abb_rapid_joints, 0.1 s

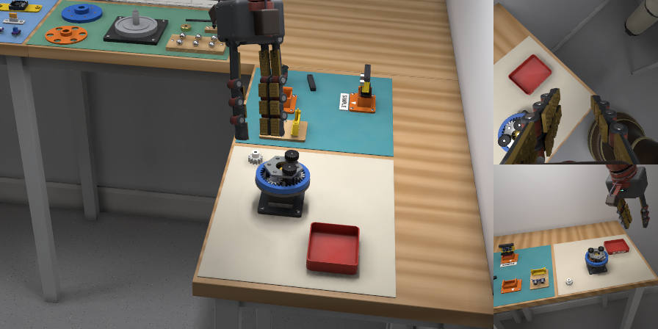R joints -21 22 35 70 -31 59 84, 677 115 226, 12 -42 -90, -73 -65 21, 44. Torso joints 325. Camera 754 -922 849, -7 83 -56, 99 10 2
MoveAbsJ [-20.6,22.3,34.7,70.3,-30.5,58.6,83.7], vmax, fine, tool0;
g_MoveTo 44.3;
Set_torso [325.0];

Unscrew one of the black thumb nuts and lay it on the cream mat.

MoveAbsJ [-20.1,26.8,33.3,63.9,-18.5,58.5,102.9], vmax, fine, tool0;
